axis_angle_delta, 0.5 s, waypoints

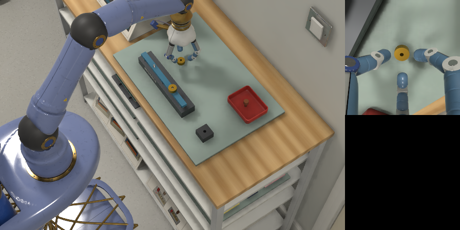R 591 17 912, -1 -1 -100, 100 3 -1, 40, tips 0 -28 146, 24 13 147, -24 14 147. Base. Camera -114 -894 2412, 31 42 -85, 79 -62 -3

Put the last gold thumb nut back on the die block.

position: -0.2 0.0 -1.4; rotation: 0.47 -0.58 0.67 0.7; gripper: 3.4; thumb: 0.0 0.3 -0.1; index: -0.5 -0.2 -0.2; middle: 0.4 -0.2 -0.2
base: 0.0 0.0 0.0
